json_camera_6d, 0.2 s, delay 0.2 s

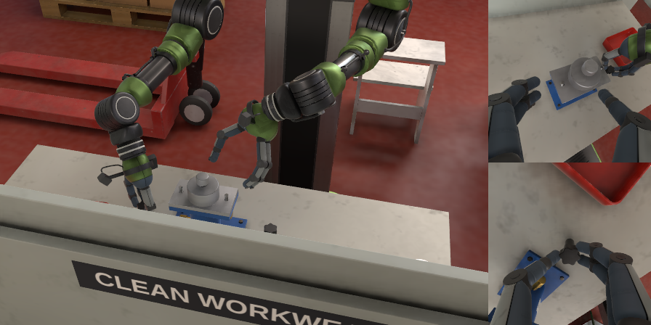R -233 99 1295, 0 75 66, -52 -57 64, 22, tips 0 -22 144, 12 18 146, -12 18 146. L -24 13 1192, -49 85 19, -74 -52 44, 88, tips 0 53 146, 12 -52 146, -12 -52 146. Base. Camera 1835, -1 -75 -66
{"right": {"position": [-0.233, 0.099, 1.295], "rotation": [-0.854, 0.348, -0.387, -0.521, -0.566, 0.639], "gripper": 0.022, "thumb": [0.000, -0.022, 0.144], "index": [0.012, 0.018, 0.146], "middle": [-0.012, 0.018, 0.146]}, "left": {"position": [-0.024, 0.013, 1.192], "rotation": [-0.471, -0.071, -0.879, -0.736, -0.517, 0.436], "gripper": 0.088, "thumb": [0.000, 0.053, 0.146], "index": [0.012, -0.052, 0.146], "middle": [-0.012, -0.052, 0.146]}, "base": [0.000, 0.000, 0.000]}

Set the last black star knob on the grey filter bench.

{"right": {"position": [-0.234, 0.099, 1.296], "rotation": [-0.854, 0.348, -0.387, -0.521, -0.566, 0.639], "gripper": 0.033, "thumb": [0.000, -0.028, 0.145], "index": [0.012, 0.024, 0.146], "middle": [-0.012, 0.025, 0.146]}, "left": {"position": [-0.046, 0.009, 1.199], "rotation": [-0.572, -0.301, -0.763, -0.538, -0.565, 0.626], "gripper": 0.088, "thumb": [0.000, 0.053, 0.146], "index": [0.012, -0.052, 0.146], "middle": [-0.012, -0.052, 0.146]}, "base": [0.000, 0.000, 0.000]}
